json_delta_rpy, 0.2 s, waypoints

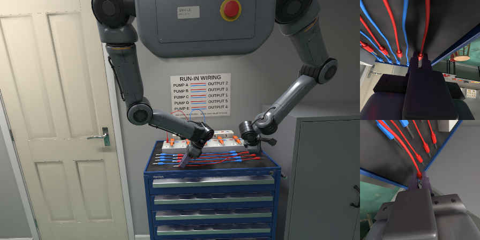R 321 -316 66, 49 -47 -73, 70 -29 66, 13. L 322 78 18, 1 58 -81, -100 -1 -3, 13. Base. Camera -547 59 463, 97 2 -23, 1 -100 -5

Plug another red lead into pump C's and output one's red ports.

{"right": {"position": {"x": 3.9, "y": -0.9, "z": 2.1}, "rotation": {"roll": 1.0, "pitch": -0.4, "yaw": 1.0}, "grip": 0.00}, "left": {"position": {"x": 2.4, "y": 2.6, "z": 9.2}, "rotation": {"roll": -1.8, "pitch": -1.7, "yaw": -0.5}, "grip": 0.00}, "base": {"forward": 0.1, "left": 0.1, "turn_left": 0.0}}
